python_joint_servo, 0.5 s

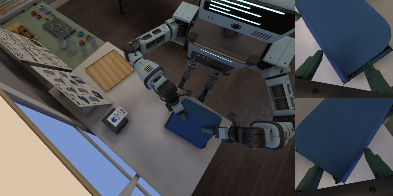R joints 117 33 -83 102 100 -66 -75, 503 -23 169, 1 52 -86, 60 68 42, 78. L joints 92 42 -49 103 95 -90 -93, 511 151 167, -2 -53 -85, -54 72 -44, 80. Torso joints 374. Base. Camera 789 -59 915, -34 -21 -92, -50 87 -1
right.servo_j([2.048, 0.569, -1.457, 1.786, 1.745, -1.157, -1.304])
right.gripper.move(0.078)
left.servo_j([1.607, 0.738, -0.854, 1.799, 1.653, -1.564, -1.625])
left.gripper.move(0.080)
torso.move(0.374)
base.move(0.000, 0.000, 0.000)

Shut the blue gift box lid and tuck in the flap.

right.servo_j([1.972, 0.602, -1.496, 1.859, 1.667, -1.099, -1.284])
right.gripper.move(0.079)
left.servo_j([1.514, 0.798, -0.883, 1.869, 1.619, -1.475, -1.650])
